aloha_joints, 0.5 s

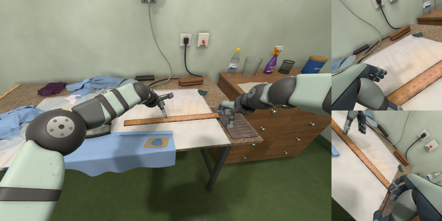R joints 167 26 4 113 18 -15 -21, 515 -288 987, 0 5 -100, 100 0 0, 32, tips 13 8 92, 13 70 92, 5 36 62, -9 34 55. L joints 116 -3 54 55 36 -14 -5, 670 -69 942, 1 -41 -91, -100 -2 0, 81, tips 13 10 103, 18 -89 104, 3 -89 105, -11 -90 102. Torso joints 620. Camera 140 -12 1365, 77 -10 -63, -12 -99 0
[2.027, -0.058, 0.940, 0.965, 0.622, -0.250, -0.087, 1.00, 0.013, 0.010, 0.103, 0.018, -0.089, 0.104, 0.003, -0.089, 0.105, -0.011, -0.090, 0.102, 2.910, 0.458, 0.067, 1.964, 0.315, -0.255, -0.368, 0.40, 0.013, 0.008, 0.092, 0.013, 0.070, 0.092, 0.005, 0.036, 0.062, -0.009, 0.034, 0.055, 0.620]

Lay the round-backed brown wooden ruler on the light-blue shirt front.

[1.887, -0.158, 0.910, 0.735, 0.539, -0.294, -0.098, 1.00, 0.013, 0.010, 0.103, 0.018, -0.089, 0.104, 0.003, -0.089, 0.105, -0.011, -0.090, 0.102, 2.975, 0.450, 0.029, 2.005, 0.338, -0.266, -0.403, 0.41, 0.013, 0.008, 0.092, 0.012, 0.071, 0.092, 0.005, 0.036, 0.062, -0.009, 0.033, 0.056, 0.620]
